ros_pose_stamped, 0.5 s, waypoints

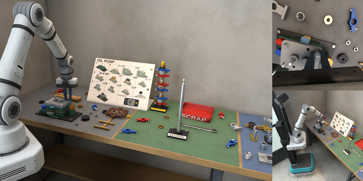R 465 291 899, 0 0 -100, 77 -64 0, 16. Base. Camera -112 -967 1459, 62 70 -35, 76 -65 3
pose: {position: {x: 0.4647, y: 0.2913, z: 0.8987}, orientation: {x: -0.905, y: -0.425, z: -0.002, w: 0.001}}
gripper: {position: 0.0160}
base: {forward: 0.0000, left: 0.0000, turn_left: 0.000}

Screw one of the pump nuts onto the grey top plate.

pose: {position: {x: 0.4638, y: 0.2915, z: 0.8994}, orientation: {x: -0.916, y: -0.401, z: -0.001, w: 0.001}}
gripper: {position: 0.0310}
